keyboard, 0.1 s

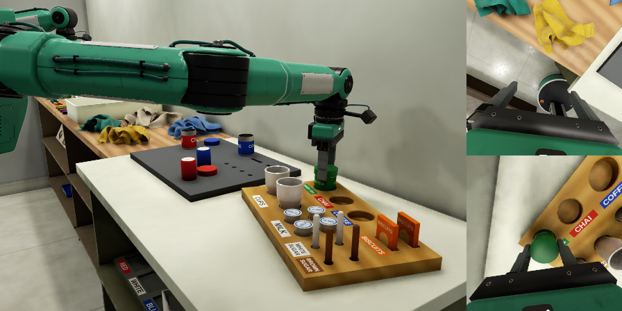R 214 314 929, -2 100 1, -46 0 -89, 54. L -564 137 1442, 0 100 0, 79 0 -62, 110. Base. Camera 378, -1 28 96, 100 2 0

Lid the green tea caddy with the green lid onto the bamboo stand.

R> x10
